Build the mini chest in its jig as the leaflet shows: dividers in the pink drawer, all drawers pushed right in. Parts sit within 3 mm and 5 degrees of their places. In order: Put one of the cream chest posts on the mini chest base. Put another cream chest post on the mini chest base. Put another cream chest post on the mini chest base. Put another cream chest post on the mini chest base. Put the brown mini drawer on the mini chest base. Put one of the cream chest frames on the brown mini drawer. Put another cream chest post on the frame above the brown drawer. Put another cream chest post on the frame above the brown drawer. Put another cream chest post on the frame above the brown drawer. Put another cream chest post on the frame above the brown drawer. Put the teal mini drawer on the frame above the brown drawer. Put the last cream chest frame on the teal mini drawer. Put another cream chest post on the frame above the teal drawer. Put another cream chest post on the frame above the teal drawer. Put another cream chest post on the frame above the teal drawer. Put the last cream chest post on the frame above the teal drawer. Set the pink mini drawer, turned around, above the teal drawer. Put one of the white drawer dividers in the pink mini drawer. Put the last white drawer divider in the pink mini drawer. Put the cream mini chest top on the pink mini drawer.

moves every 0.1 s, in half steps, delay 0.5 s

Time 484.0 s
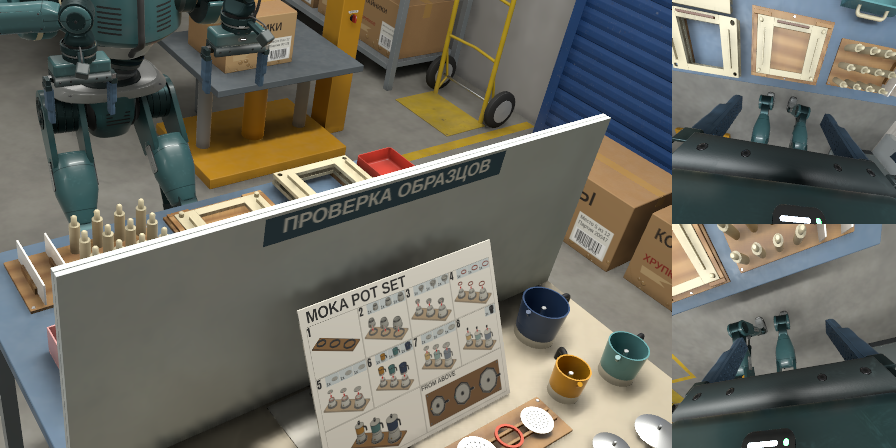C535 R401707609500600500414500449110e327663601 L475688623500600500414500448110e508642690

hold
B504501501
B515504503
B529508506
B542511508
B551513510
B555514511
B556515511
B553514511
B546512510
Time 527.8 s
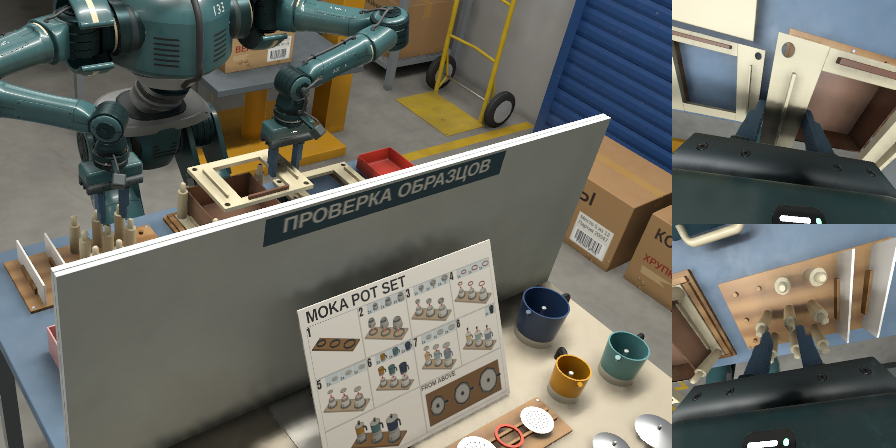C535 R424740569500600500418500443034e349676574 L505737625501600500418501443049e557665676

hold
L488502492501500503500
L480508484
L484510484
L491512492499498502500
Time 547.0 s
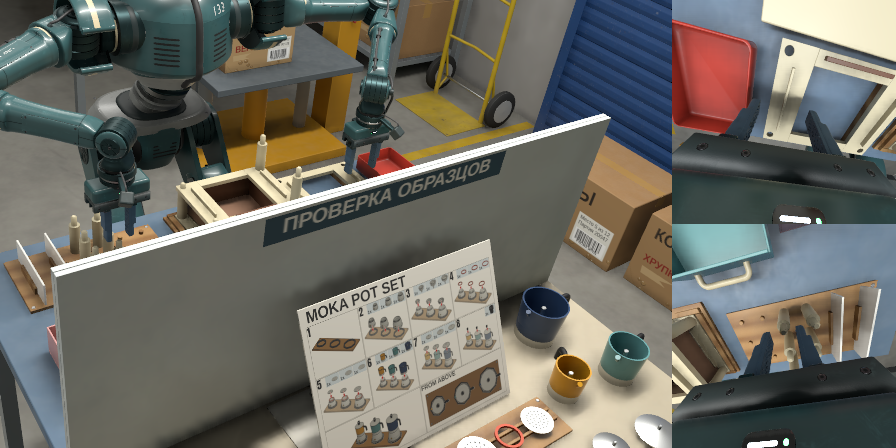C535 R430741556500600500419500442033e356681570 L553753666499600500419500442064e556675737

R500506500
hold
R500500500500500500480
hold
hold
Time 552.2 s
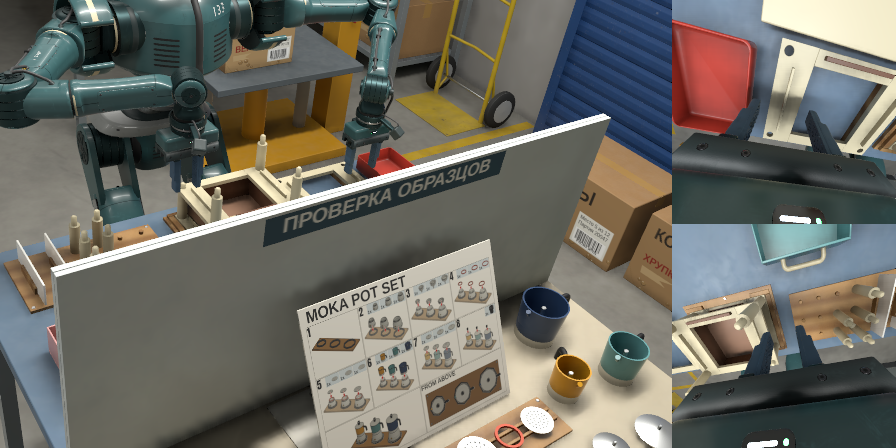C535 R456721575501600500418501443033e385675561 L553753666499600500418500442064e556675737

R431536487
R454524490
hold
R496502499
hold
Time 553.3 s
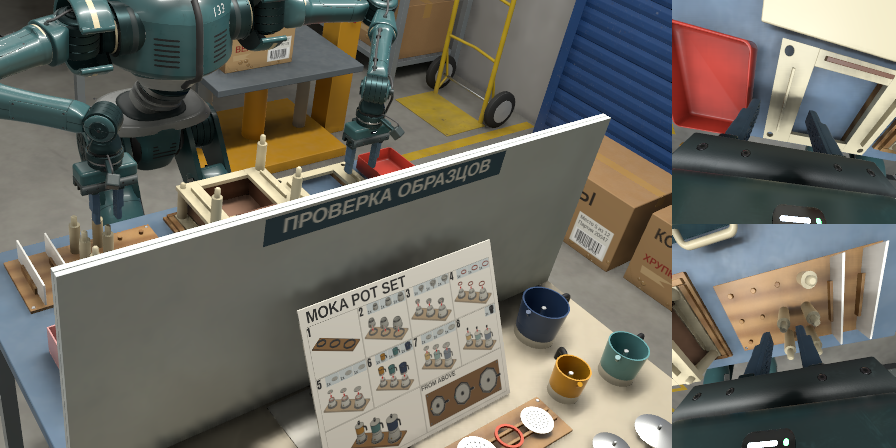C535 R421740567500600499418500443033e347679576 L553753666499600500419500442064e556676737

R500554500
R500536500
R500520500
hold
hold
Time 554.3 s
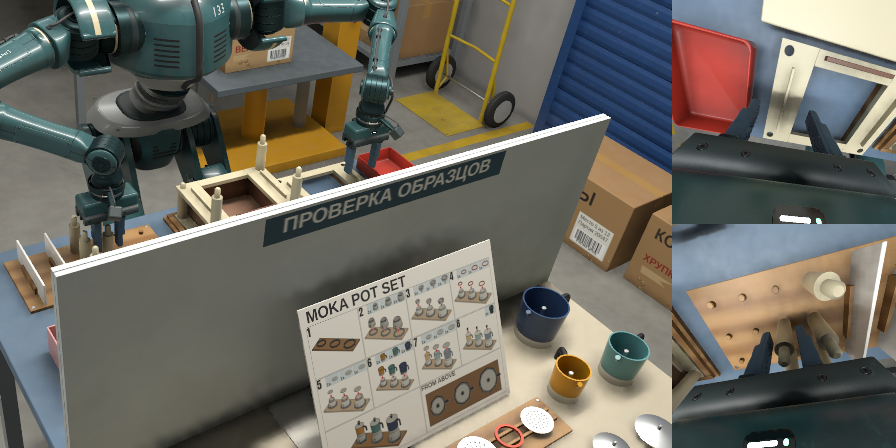C535 R422757567500600500418500442033e350684574 L553753666499600500418500442064e556676737

R502478501
R504458505
R517450521500500500490
R532448541
R545454558
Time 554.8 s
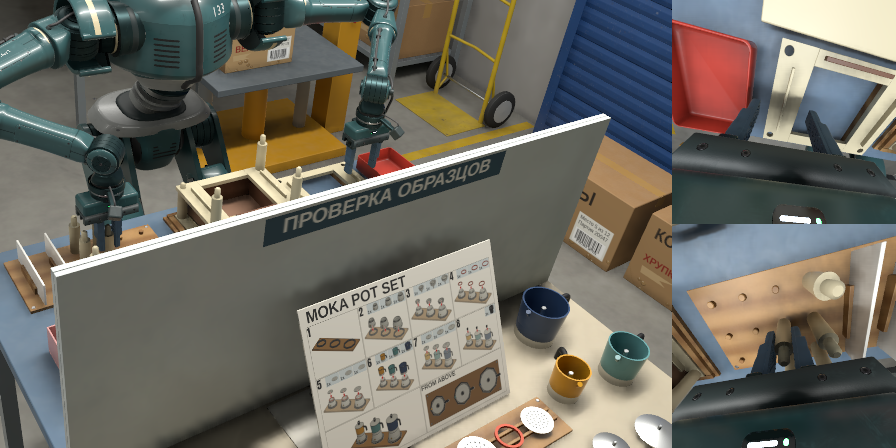C535 R422756567499600500418500442021e349684574 L553753666499600500419500442064e556676737

R553462568
R555466572e567498466
R555466572500502500500e579496466
R555466572e589496469
R555466572e594496472
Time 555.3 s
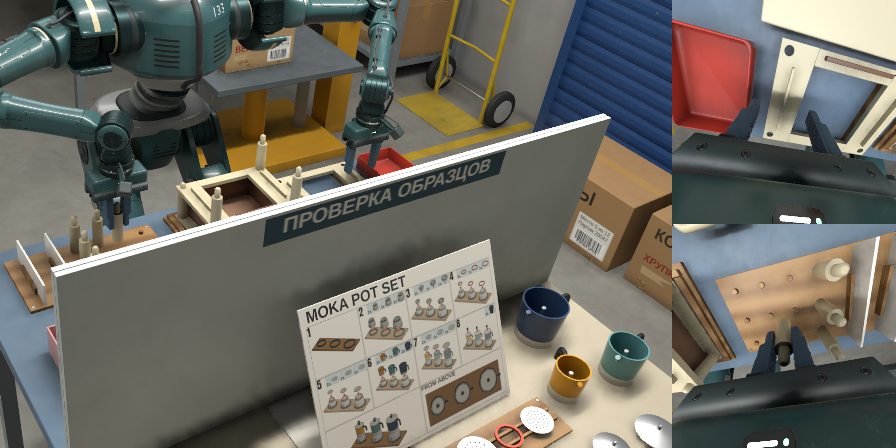C535 R427745574500600500418500442021e351682573 L553753666499600500419500442064e556676737

R555464569e601490479
R551466567
R544472556
R532480541
R517490521
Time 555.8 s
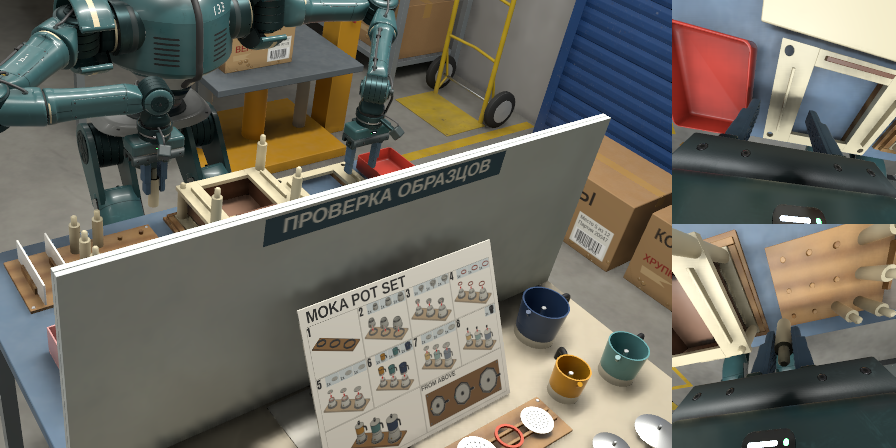C535 R442735594500600500418499443021e371681564 L553753666499600500419500442064e556675737

hold
hold
hold
hold
hold
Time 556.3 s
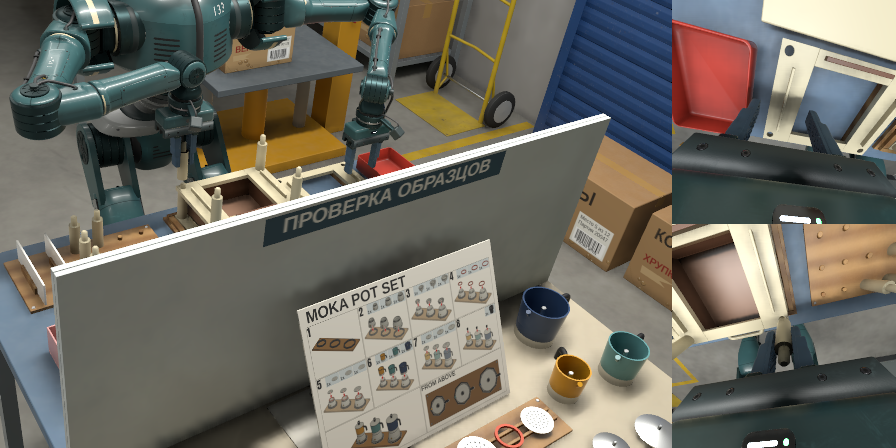C535 R453727609500600500418500443021e395679561 L553753666499600500419500442064e556675737

hold
R500508500
R500516500
R500522500
R500524500
R500524500
R500522500
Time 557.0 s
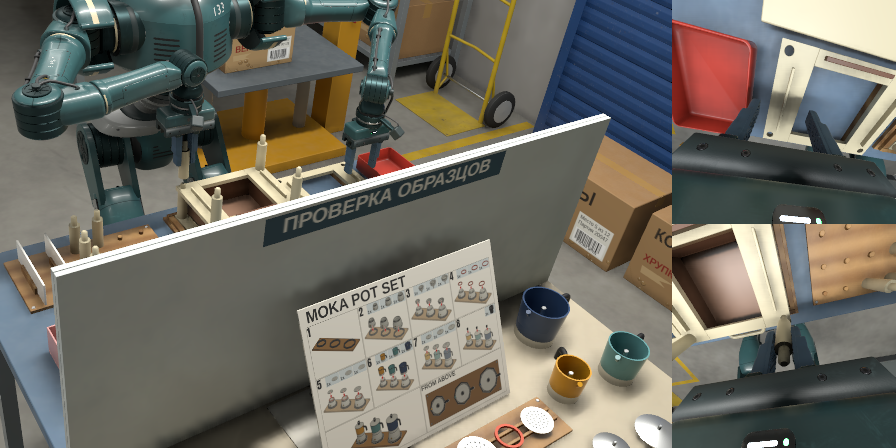C535 R453727609500600500418500443021e396679561 L553753666499600500418500442064e556675737

R500514500
hold
R500504500
hold
R500504500501500498515
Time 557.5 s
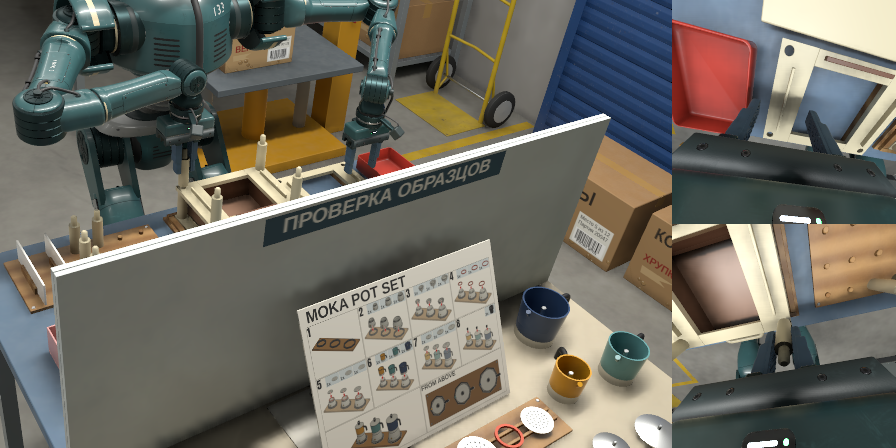C535 R454733609500600500418500443021e396682561 L553753666499600500419500442064e556675737

hold
hold
hold
R500494500
R500474500
R501452498
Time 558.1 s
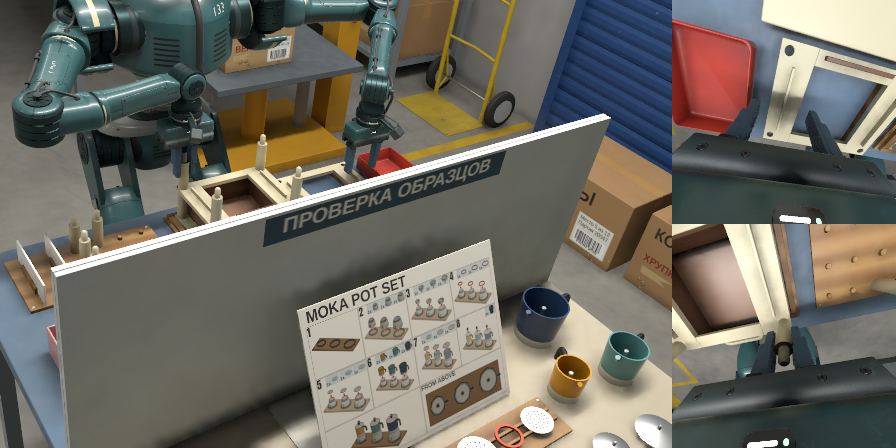C535 R453735609500600501418501443026e395683562 L553753666499600500419500442064e556675737

R502428497499500502500
R506418487499500502482
R520438463
R534468436
R545490417
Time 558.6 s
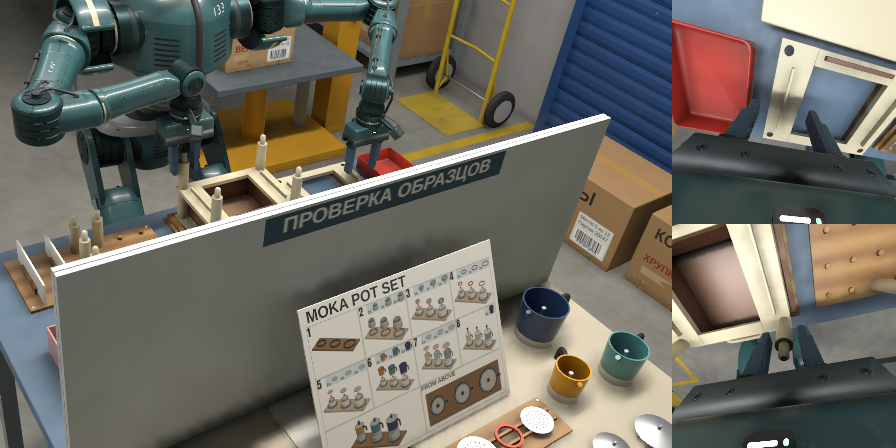C535 R454731609501600501418501443036e395682561 L553753666499600500418500442064e556675737

R548498409
R549500407e507496500
R550502408e514494500
R550510408
R548520412
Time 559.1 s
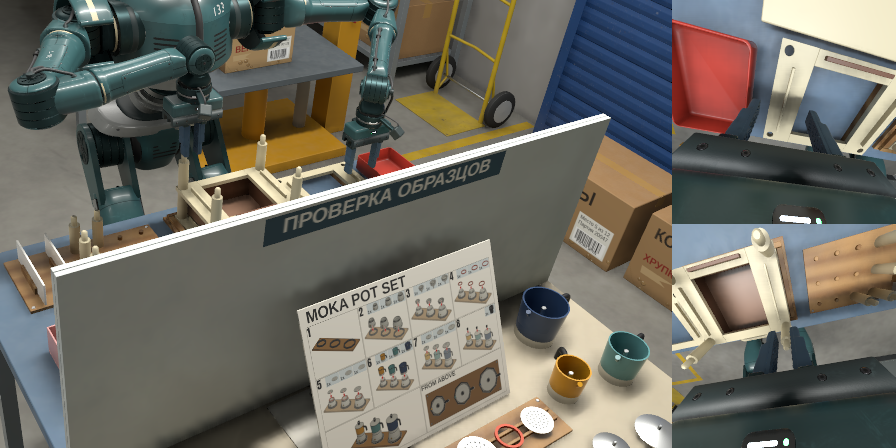C535 R459716599500600501418500443018e395674561 L553753666499600500419500442064e556675737

R544540418
R539558425
R538570429
R537574431
R536576433
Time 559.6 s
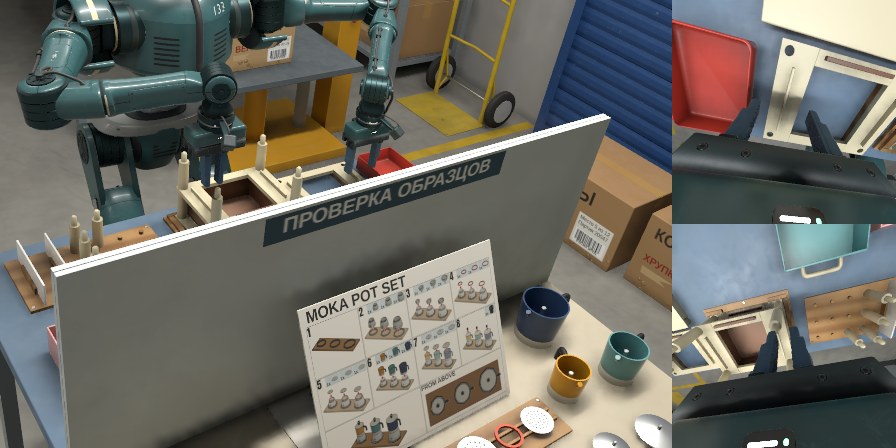C535 R473717574500600501418500443018e399674561 L553753666499600500419500442064e556675737

R534572436
R529560447
R523544460
R513524477
hold
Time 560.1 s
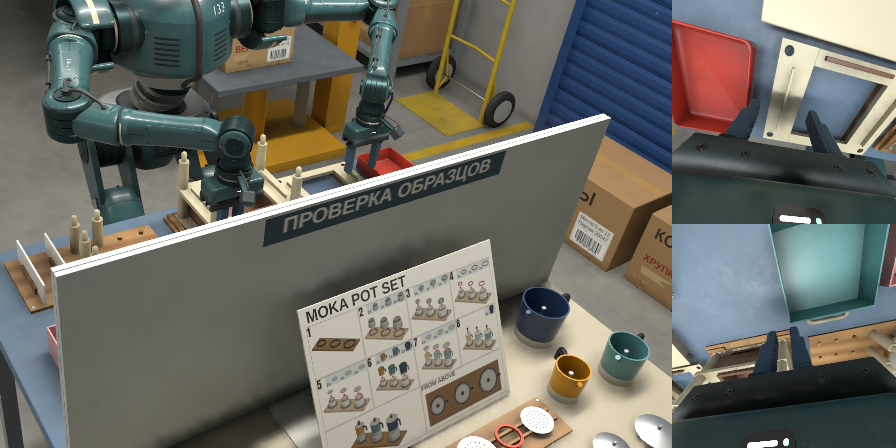C535 R483734554499600501418500443018e408680563 L553753666499600500418500442064e556675737

hold
hold
hold
R497518501
R496536499498500499500
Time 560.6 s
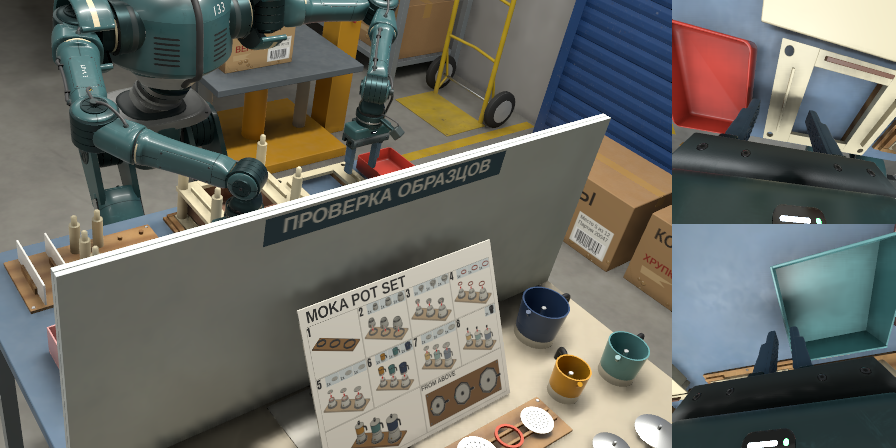C535 R489745543499600501418500443018e418685566 L553753666499600500418500442064e556675737

R496550499
R498552499
R500546500
R500532500
R500516500
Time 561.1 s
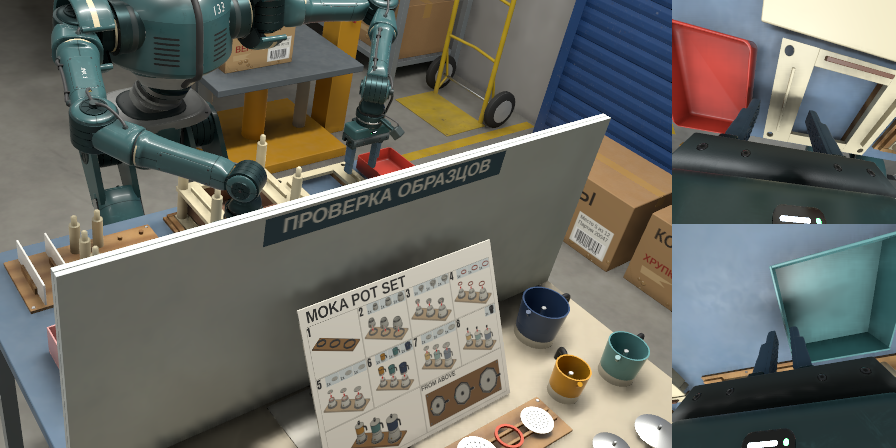C535 R488748543500600500418500443018e418686566 L553753666499600500419500442064e556675737

R502504501
hold
R500500500500500500482
hold
hold
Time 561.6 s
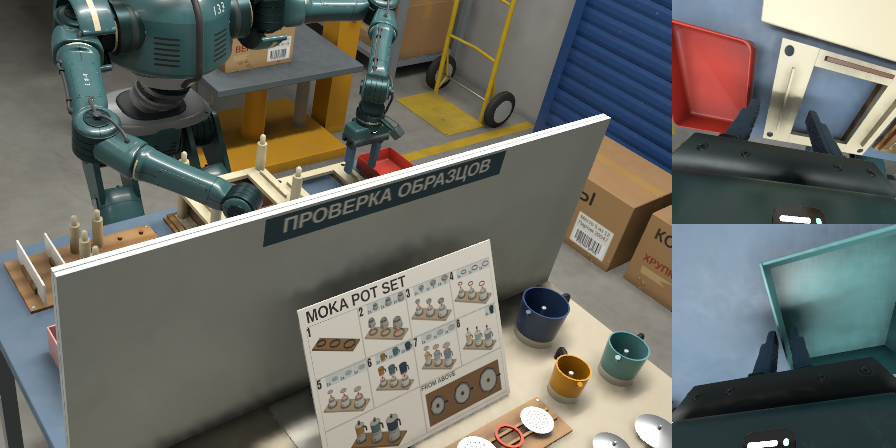C535 R488759543500600500418500443018e418692568 L553753666499600500419500442064e556675737

hold
R500496500
R500476500
R500450500
R501422503
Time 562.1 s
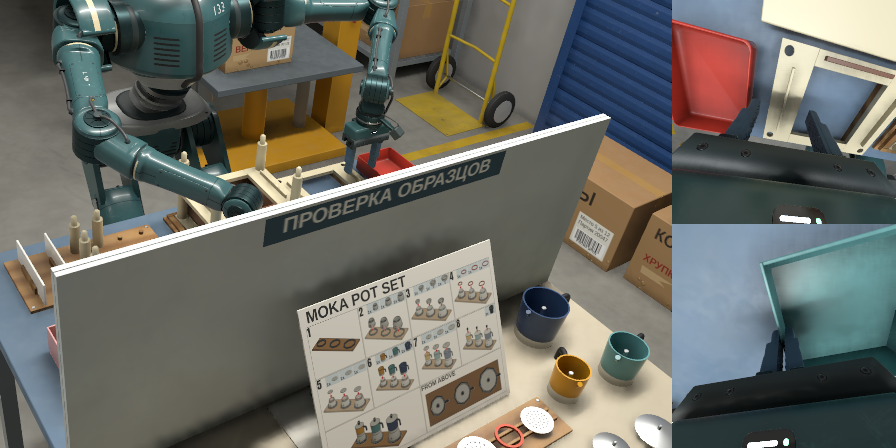C535 R488759543500600500418500443005e418692568 L553753666499600500419500442064e556675737

R500406510
R504402527
R506406541
R508410549
R507412553
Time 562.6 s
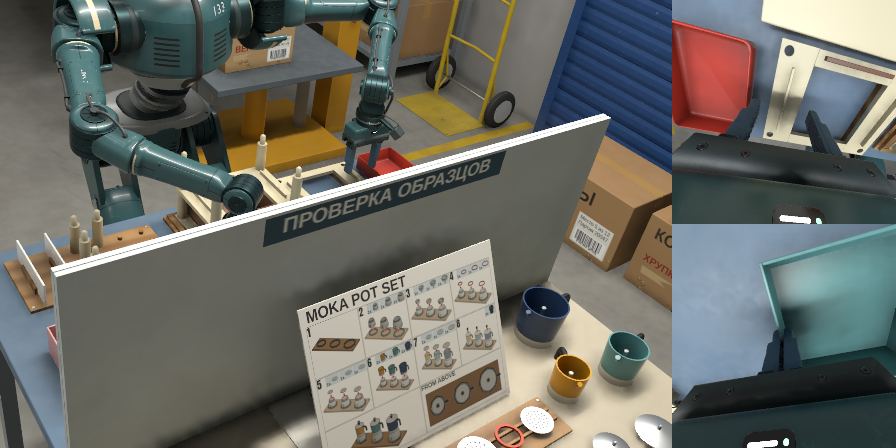C535 R488752543500600500418500443003e417689567 L553753666499600500419500442064e556675737

R509416557
R510422563
R511444576
R514468589
R514486599
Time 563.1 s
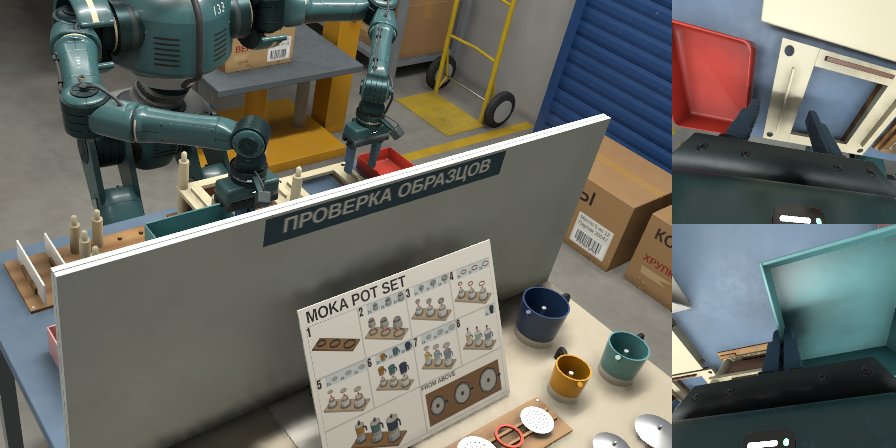C535 R490726553501600500418500443003e415678565 L553753666499600500419500442064e556675737

R515492602
R515494602
R516494601
R516494601
R516494598
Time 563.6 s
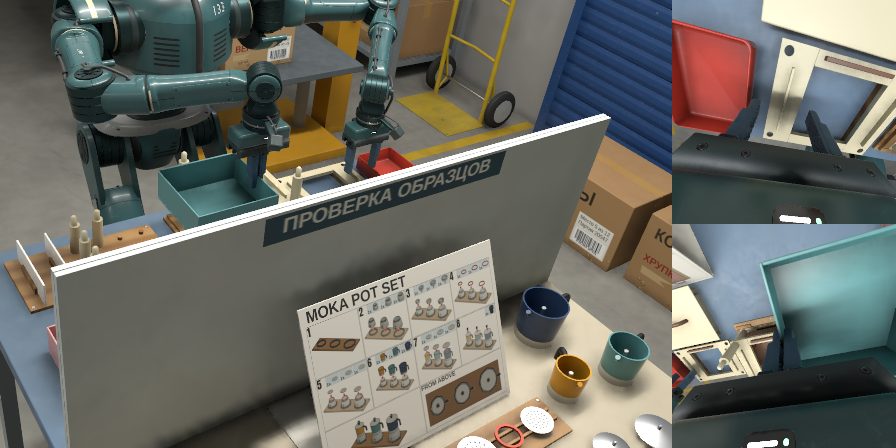C535 R493711573501600500418500443003e418670566 L553753666499600500419500442064e556675737

R512496581
R508496559
R505498532
hold
R500500500499500502500
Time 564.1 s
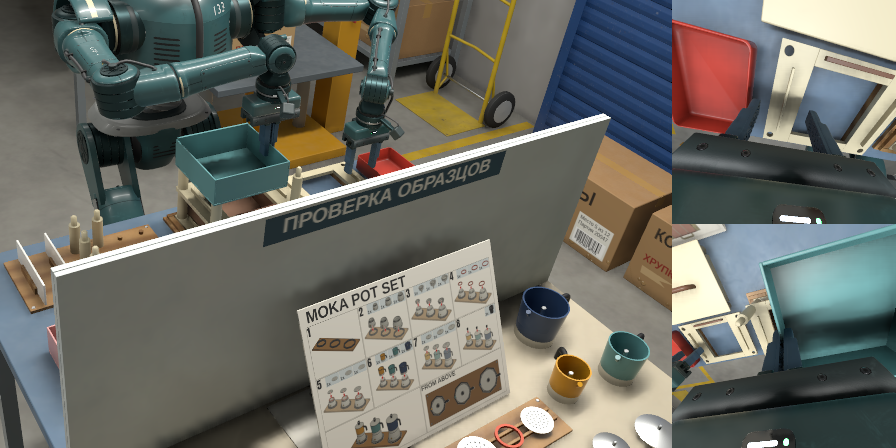C535 R497709602501600500418500443003e428669570 L553753666499600500419500442064e556675737

hold
hold
hold
hold
R501500520
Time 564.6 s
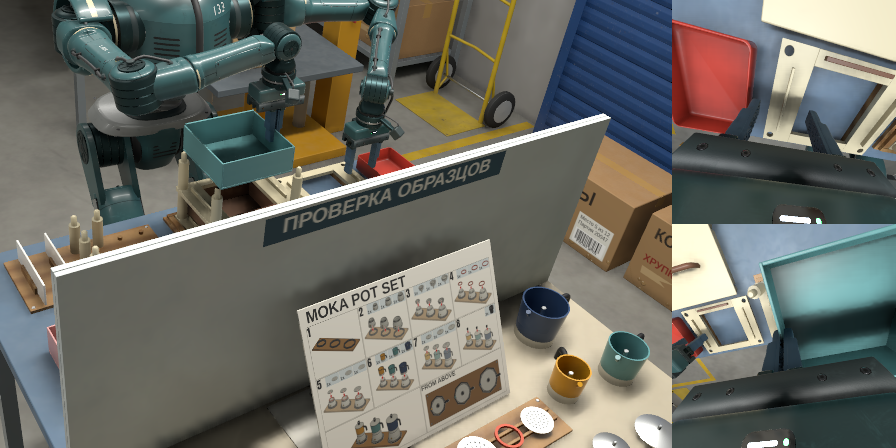C535 R498709612501600500418500443003e435668574 L553753666499600500418500442064e556675737

R502502540
R501502544
R500502539
R501506527502500501500
R500512514
R499526504
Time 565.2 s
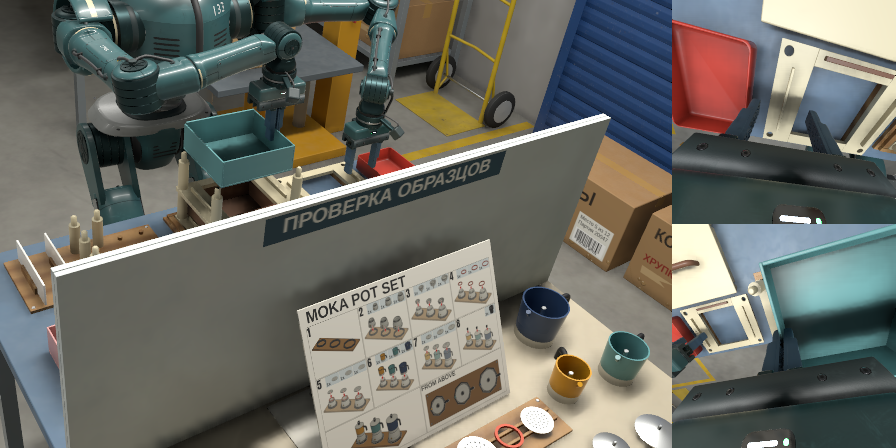C535 R498709615500600499418500443003e436668575 L553753666499600500419500442064e556675737

R500540500
R500550500
R500556500501500498500
R498556499502500497500
R498552499503500495500
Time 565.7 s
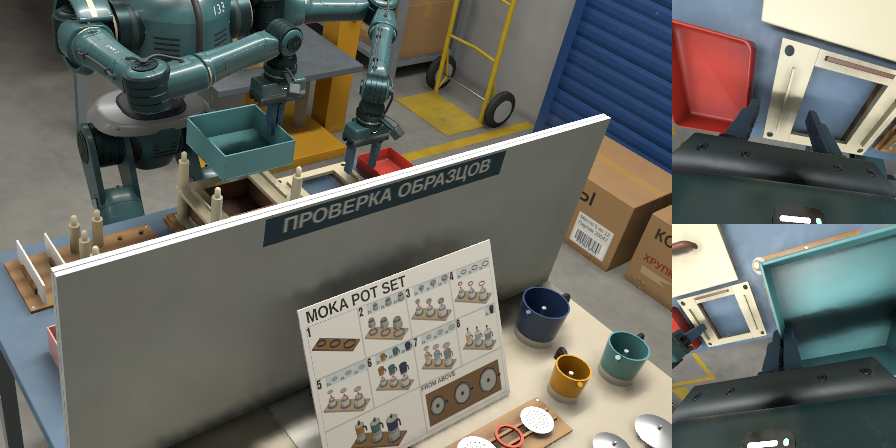C535 R499712623500600500418500443003e440669578 L553753666499600500419500442064e556675737

R500542500
R500528500
R497516498
R496506495
R500506493
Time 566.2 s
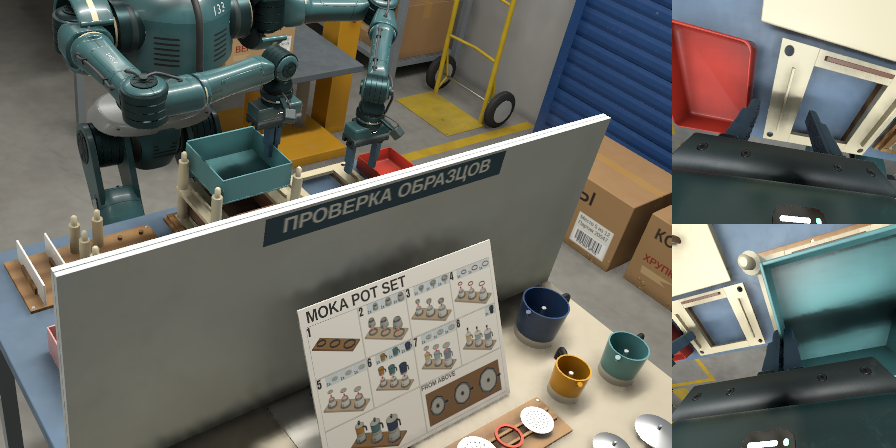C535 R499726623502600501418502443003e439676577 L553753666499600500418500442064e556675737

R503510495499500502500
R504512498497500505500
R506512502495500507500
R504508501
R503506499
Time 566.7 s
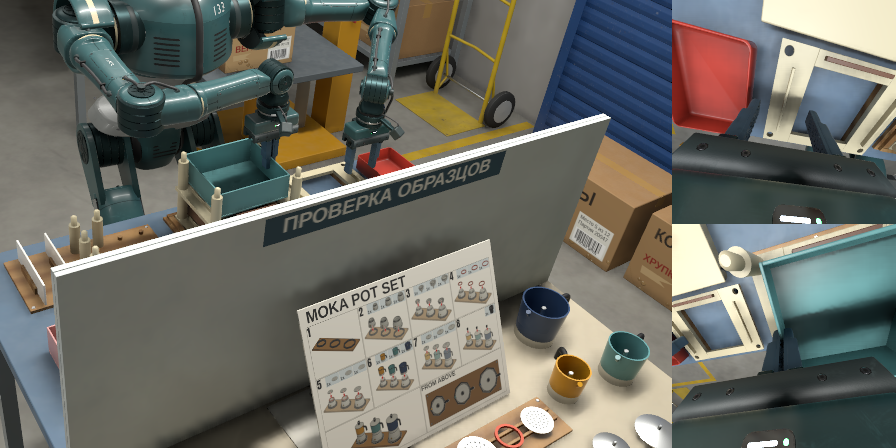C535 R498732622503600502418504443003e437680576 L553753666499600500419500442064e556675737

hold
R500500500
hold
hold
R500500500500500500514 L496524499498502499500
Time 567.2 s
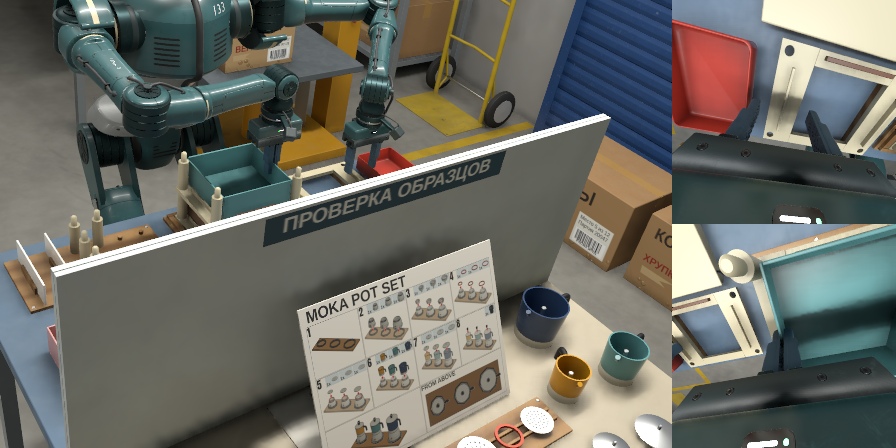C535 R499735622500600500418500443003e439681577 L554753666499600500419500442064e556675737

L494548498
L497552498
R500496500 L500542500501500498477
R500476500 L500524500
R497456498500500500517 L500508500
R484442492
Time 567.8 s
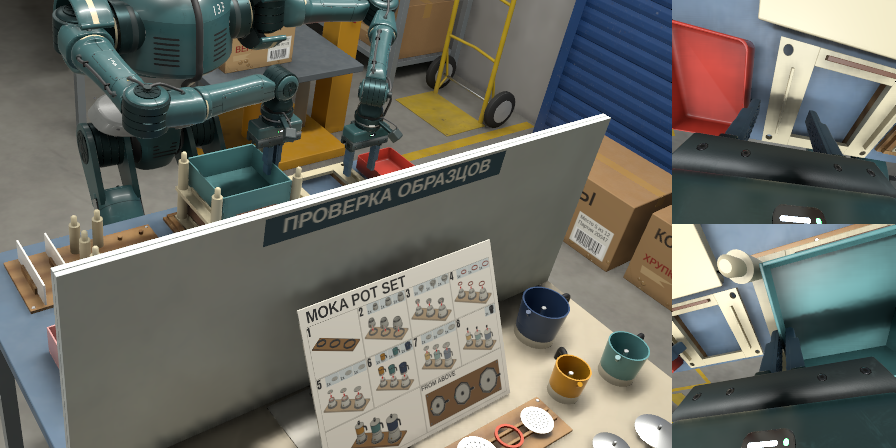C535 R500735622500600500418500443007e439681577 L553755666500600500418500442064e556675737

R467442485
R440460471
R419484459
R409494455
R409496455 L500494500
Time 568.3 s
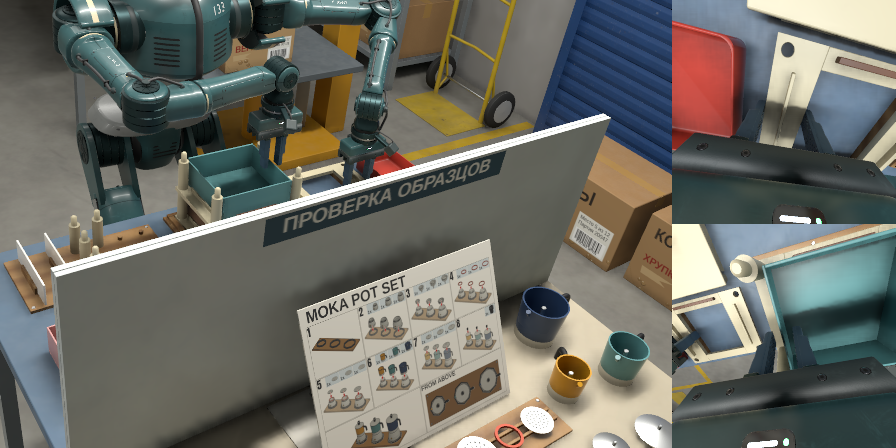C535 R499729621500600500418500443030e439679577 L553764666500600500418500443050e558677733

R407496456 L498472499
R407498456 L497446498
R407498456 L491418492
R408500454 L483400486499500502500
R408508454501498503500 L476394481
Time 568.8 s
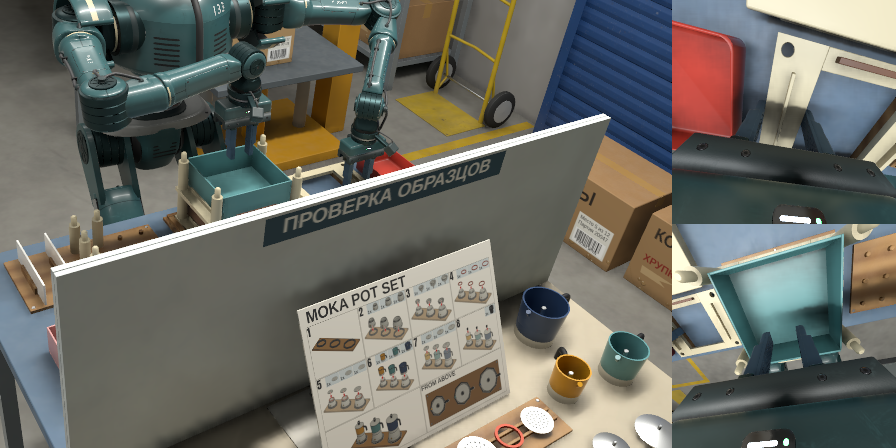C535 R480721612501600500418500443034e423675567 L553764666500600500418501443049e558677733

R411518456 L475394480e503478492
R414528459 L473394479e504472483
R414538459 L471400475
R416540460 L455424462
R417540458500500500500 L437452447
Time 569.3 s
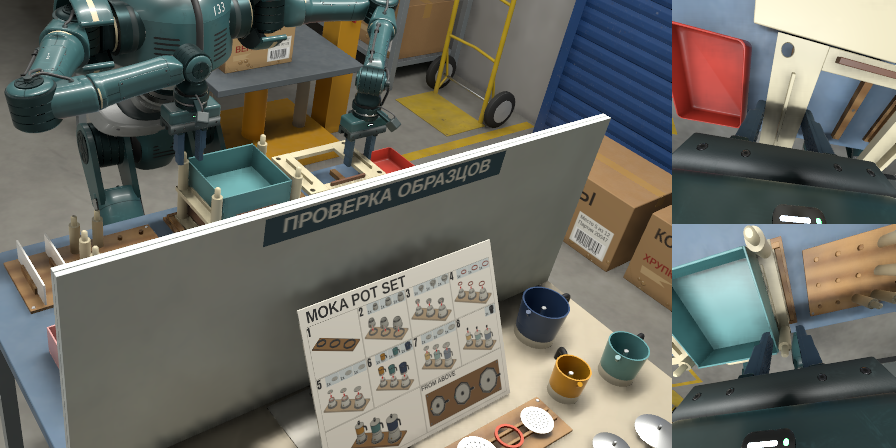C535 R455721599501600500418500443034e394676561 L550745664500600500418500443049e556675737

R416542460 L425476437
R419540462 L418490432e512458394
R438534470 L416496428
R457530478 L416496428
R477518487 L414498427
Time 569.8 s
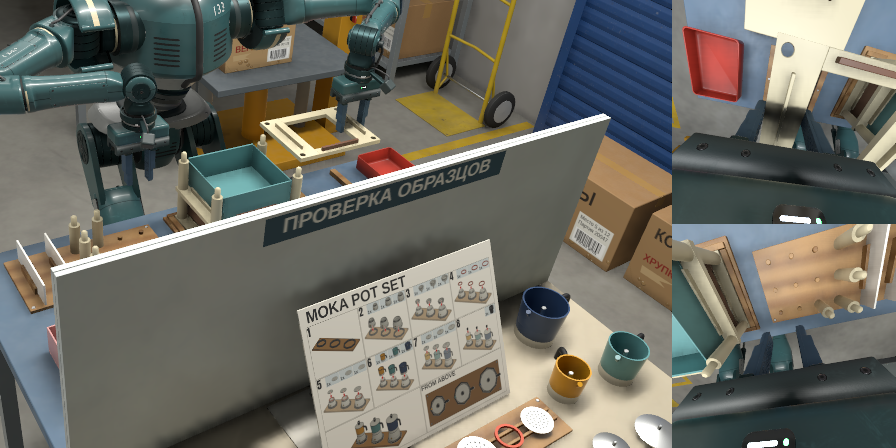C535 R431730587500600500418500442034e361679567 L540720656501600500418501443049e559668730

L418496429
R500500500 L431496441e473482409
L448498455e475484434
L473498476
L491500492
